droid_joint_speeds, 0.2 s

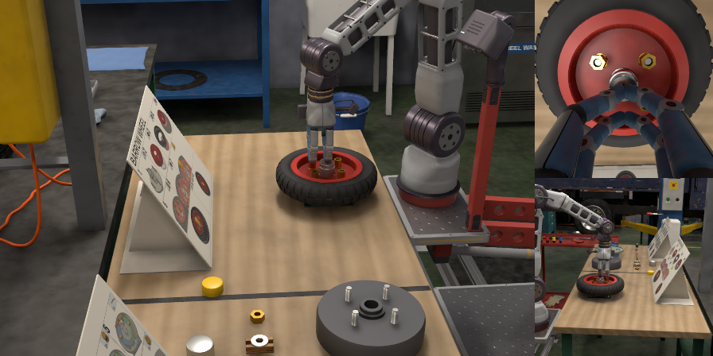R joints -28 -1 122 1 59 -63, 649 175 108, -1 1 -100, 0 100 1, 0, tips 19 -4 146, 18 5 146, -18 5 145, -18 -4 146. Torso joints 271. Base. Camera 869 1739 866, -5 -89 -46, -100 6 -1

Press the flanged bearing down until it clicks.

[0.00, 0.03, 0.03, 0.00, -0.06, 0.00, 1.00, 0.000, 0.000, 0.000, 0.000, 0.000, 0.000, 0.000, 0.000, 0.000, 0.000, 0.000, 0.000, 0.000, 0.000, 0.000, 0.00]
